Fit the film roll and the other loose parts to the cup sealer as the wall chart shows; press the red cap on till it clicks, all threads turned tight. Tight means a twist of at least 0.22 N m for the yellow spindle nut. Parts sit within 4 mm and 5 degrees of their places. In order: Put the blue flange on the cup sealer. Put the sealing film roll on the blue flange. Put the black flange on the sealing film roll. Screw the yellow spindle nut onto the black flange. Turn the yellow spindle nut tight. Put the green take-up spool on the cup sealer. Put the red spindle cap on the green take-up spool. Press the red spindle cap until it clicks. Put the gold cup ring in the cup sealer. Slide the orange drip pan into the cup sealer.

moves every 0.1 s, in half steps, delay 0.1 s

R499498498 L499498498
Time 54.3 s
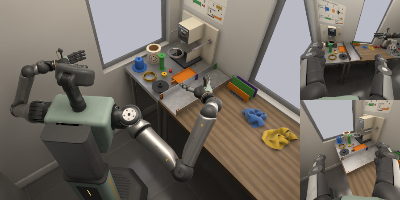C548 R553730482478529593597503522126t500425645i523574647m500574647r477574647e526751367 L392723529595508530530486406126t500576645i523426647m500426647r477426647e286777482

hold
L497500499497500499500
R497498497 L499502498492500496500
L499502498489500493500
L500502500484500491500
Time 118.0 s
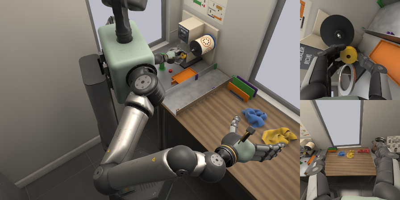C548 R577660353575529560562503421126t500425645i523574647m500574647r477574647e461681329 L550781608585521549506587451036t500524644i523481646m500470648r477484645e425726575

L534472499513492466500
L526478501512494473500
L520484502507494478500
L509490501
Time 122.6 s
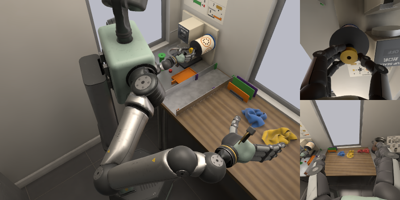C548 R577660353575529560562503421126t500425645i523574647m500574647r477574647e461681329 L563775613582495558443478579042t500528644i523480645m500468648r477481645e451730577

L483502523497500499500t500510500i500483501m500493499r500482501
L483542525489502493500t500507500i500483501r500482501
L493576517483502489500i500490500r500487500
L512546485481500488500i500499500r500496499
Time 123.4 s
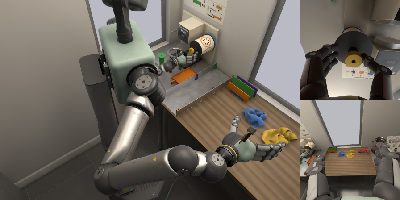C548 R578660354575529560562503421126t500425645i523574647m500574647r477574647e461681329 L565775611581496558442502582058t500538645i523465646m500463647r477461646e452733574

L460452548479502484500t500497500m500503500r500503500
L475518536480502486500
L501578504480502486500t500499500r500501500
L516608486481502488500i500507500
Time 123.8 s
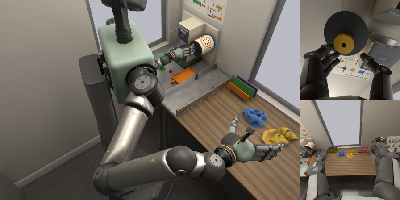C548 R577660353575529560562503421126t500425645i523574647m500574647r477574647e461681329 L561773616582495557446524580056t500536645i523459647m500462647r477465647e447729578

L524602477481500488500i500510500
L525536468479500488500i500503500m500508499
L520460467479500488500m500503500r500508499
L497418492480500486500i500499500m500501500r500503500e465464544
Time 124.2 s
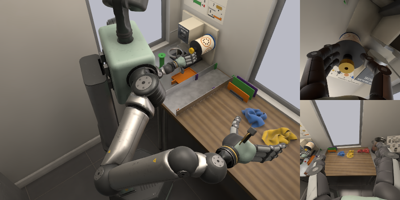C548 R578661353575529560562503421126t500425645i523574647m500574647r477574647e461681329 L567781610582496557449541576052t500536645i523467646m500467646r477465647e452736570

L474416524480502486500m500499500r500501500
L457444553480502486500
L456486562480502486500
L485536522480502486500
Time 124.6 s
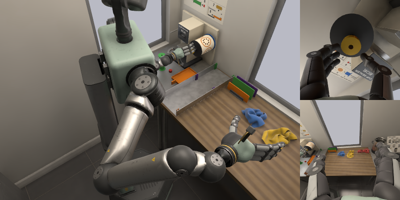C548 R577660353575529560562503421126t500425645i523574647m500574647r477574647e461681329 L559769619582496557455558568053t500536645i523465647m500466647r477466647e443727579

L521570476480502486500
L542588445481500488500i500507499
L544576440479500488500i500510499m500504500
L531516455479502488500i500503500m500509500
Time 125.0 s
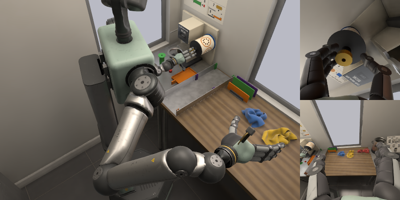C548 R577661353575529560562503421126t500425645i523574647m500574647r477574647e461681329 L566783611582495557464572559055t500536645i523466646m500463647r477459647e452738566

L507448485479502488500m500503500r500508499
L477424525480500486500i500499500e455460554
L455440554480500486500r500501500e452454555
L449478571480502486500
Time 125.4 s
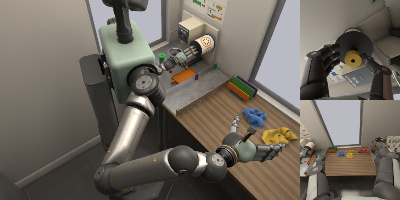C548 R577660354575529560562503421126t500425645i523574647m500574647r477574647e461681329 L563772614581496558471584547054t500537645i523466646m500466647r477467646e444732574

L459522559480502486500
L496546508480502486500
L539548448480502486500
L559548416478502486500i500506500
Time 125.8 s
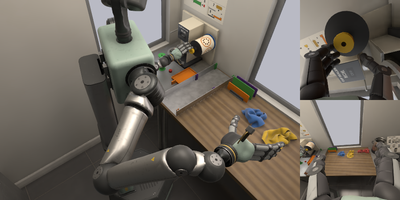C548 R577660353575529560562503421126t500425645i523574647m500574647r477574647e461681329 L560776619582495557481592535052t500536645i523458647m500466647r477466647e443732574

L559534415479500488500i500510500
L529488456481502490500i500504500m500509499
L495446504481502488500i500501500m500503500r500509499e468478530
L461444552480502486500i500499500r500503500e452462551
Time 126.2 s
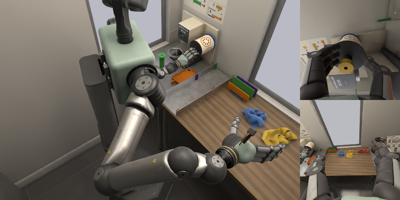C548 R578661353575529560562503421126t500425645i523574647m500574647r477574647e461681329 L569778607582495557491597521052t500536645i523467647m500466647r477465647e450740564

L445474572478502486500
L449520571480500486500
L470552547480502486500
L509542488480502486500
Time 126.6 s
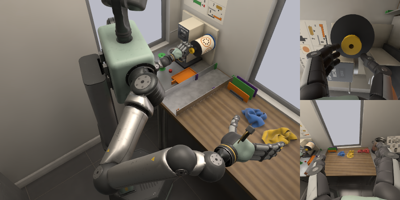C548 R577660354575529560562503421126t500425645i523574647m500574647r477574647e461681329 L559778621582496557503600504052t500536645i523466647m500466647r477466647e443735570

L545514435480500486500
L562496406480500486500
L558484412479502488500i500509499e527522467
L521464463479504488500i500503500m500508499e495498504
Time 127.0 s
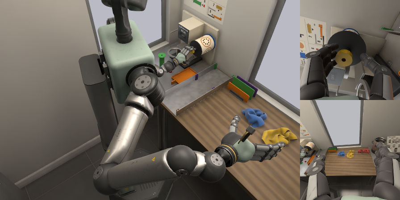C548 R577660353575529560562503421126t500425645i523574647m500574647r477574647e461681329 L569778607581495558515598488055t500536645i523465647m500464647r477459647e448741562

L479454524481502488500r500508499e463476532
L451478566480502486500m500501500e458474536
L448518576480502486500r500501500
L463554558480500486500
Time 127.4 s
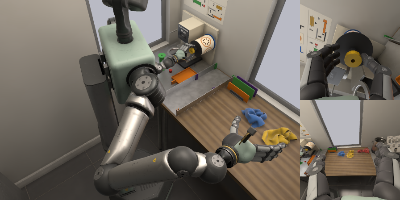C548 R577660353575529560562503421126t500425645i523574647m500574647r477574647e461681329 L562775616582496557524593473054t500538645i523466647m500466647r477467647e442737567

L487570524480502486500
L518534472480502486500
L543478436480500486500
L554444418480502486500i500505499m500499500
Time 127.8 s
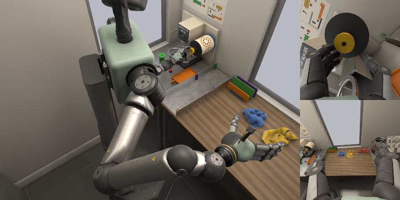C548 R577660354575529560562503421126t500425645i523574647m500574647r477574647e461681329 L564781614581495558534585459055t500536645i523459647m500464647r477466647e446741561

L544438425480502486500i500508499e497504492
L506450481481502488500i500503499m500507499
L469472538479502488500i500501500r500507499
L454514567480502486500m500501500
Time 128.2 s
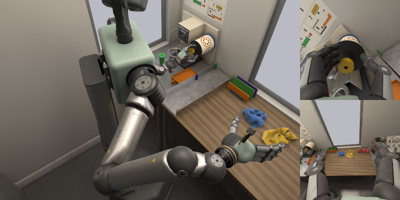C548 R578661353575529560562503421126t500425645i523574647m500574647r477574647e461681329 L567771610582496558541574447053t500536645i523467646m500466647r477465647e442740562

L461554563479502484500i500499500
L483580531480502486500
L509574495480502486500
L525516464480500486500
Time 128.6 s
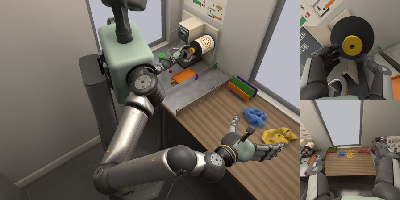C548 R577660354575529560562503421126t500425645i523574647m500574647r477574647e461681328 L562783617582495557547561437053t500537645i523466646m500466647r477466646e443741560

L531444451480500486500e488500496
L529406445478502486500i500505500e472490510
L518406455480502486500i500508500e470490511
L492444501480502486500i500503500m500507499r500502500
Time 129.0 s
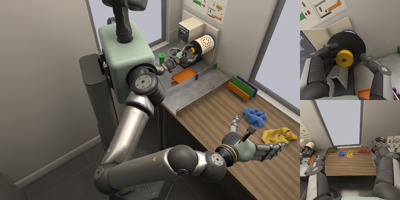C548 R577660354575529560562503421126t500425645i523574647m500574647r477574647e461681329 L568770608581495558554543428055t500536645i523466647m500464647r477461647e442742558

L467498544481502488500i500501500r500506499
L464548555480502486500i500499500m500501500
L480580534480502486500r500501500
L508584497480502486500
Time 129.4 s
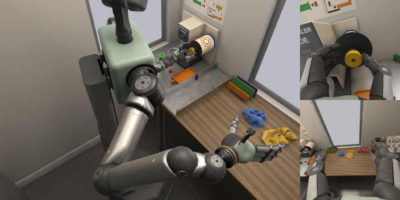C548 R577660353575529560562503421126t500425645i523574647m500574647r477574647e461681329 L563778616582496557556526421054t500538645i523466647m500466647r477466646e442743557

L528562467480502486500t500497500
L525492464480500486500t500499500
L509432478481500488500e470494506
L494432500488502491500i500506499e464486523
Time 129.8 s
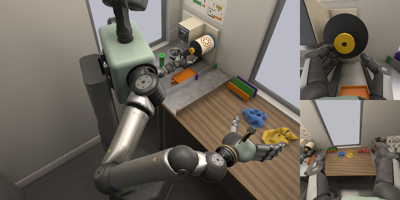C548 R578661354575529560562503421126t500425645i523574647m500574647r477574647e461681329 L567780611581496558558507419055t500536645i523460647m500464647r477466647e445745552

L486468514i500508499
L488490513i500503500
hold
L499498503i500499500
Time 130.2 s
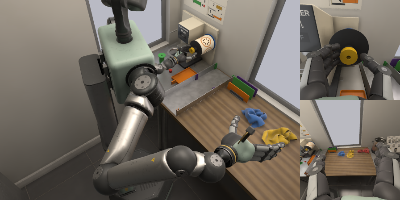C548 R577660353575529560562503421126t500425645i523574647m500574647r477574647e461681329 L565776613582495557557505418053t500536645i523467646m500466647r477466647e442744554

hold
hold
hold
L496498501
hold
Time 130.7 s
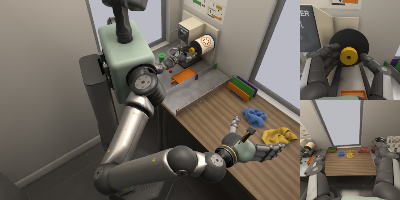C548 R577660353575529560562503421126t500425645i523574647m500574647r477574647e461681329 L565775613582495557557506418052t500536645i523466646m500466647r477466647e442744554

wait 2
L496500501497500499500t500502500i500498500m500498500r500498500
L496500501494500496500
L495498504486500490500
L496498506478502485500
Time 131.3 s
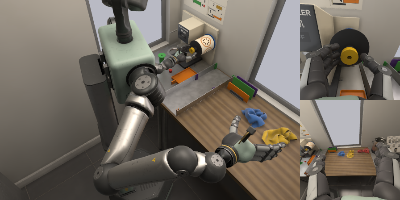C548 R577660353575529560562503421126t500425645i523574647m500574647r477574647e461681329 L565776613582495557557501418055t500537645i523464646m500465647r477465647e441744553

L496500506461502473500
L496500501444504460500
L498500501438504456500e501510472
L498500501440504457500
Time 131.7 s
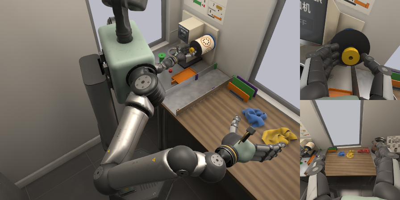C548 R577660353575529560562503421126t500425645i523574647m500574647r477574647e461681329 L565775614582495557551462423056t500537645i523464646m500464647r477464646e441746548

L498500501447502464500
L498500501458502472500t500498500i500502500m500502500r500502500e506512462
L500496500478502485500t500495500i500505500m500505500r500505500
L499494498t500492500i500508500m500509500r500508500e503506480
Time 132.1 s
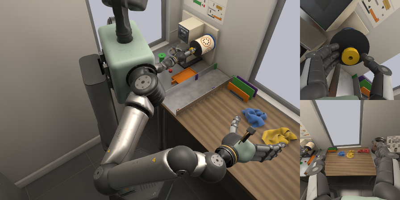C548 R577660353575529560562503421126t500425645i523574647m500574647r477574647e461681329 L565776614582496557536427443054t500537645i523465646m500465647r477465647e442748542

Lt500489500i500510500m500511500r500511500
Lt500488500i500511500m500511500r500511500
L498498501t500498499i500499500m500502499r500499500
L500498500503500501500t500491497i500501499m500506498r500501499
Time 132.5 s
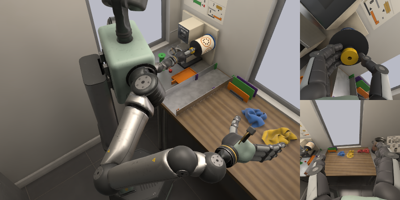C548 R577660353575529560562503421126t500425645i523574647m500574647r477574647e461681329 L565775613582496557536426443039t500528645i523476646m500471648r477477647e442749540

L500498500512498509500t500481492i500506497m500513495r500506497e501502497
L498500501526498519500t500475490i500511497m500517495r500511496
L498502501551498535500t500478491m500518495
L496504501573496551500t500475490i500509498m500524494r500511498
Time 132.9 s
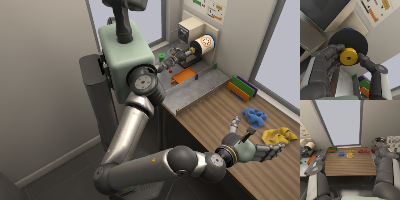C548 R577660353575529560562503421126t500425645i523574647m500574647r477574647e461681329 L565775613582496558541434437037t500524643i523480644m500470647r477478645e443749541

L496504501584494557500m500525494
L496504501586494559500t500475490m500525493
L497504503585496559500i500504499r500510497e497482546
L495504504585496559500
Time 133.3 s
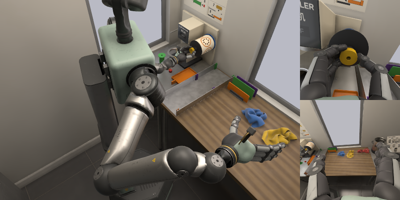C548 R577660353575529560562503421126t500425645i523574647m500574647r477574647e461681329 L566775613582495558558510419036t500524643i523484644m500470647r477480645e442745550

L495504504584494557500
L493504505586494559500
L494502506585494559500e504482541
L494502506586494559500e508480542
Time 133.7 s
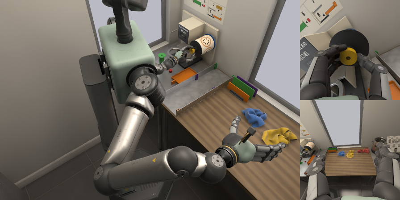C548 R578661353575529560562503421126t500425645i523574647m500574647r477574647e461681329 L566776613582495557539577449036t500524643i523484644m500470647r477480645e442742559

L492500507586494557500
L492500507584494557500
L494498506586494559500
L494496506586494559500i500506498m500526492
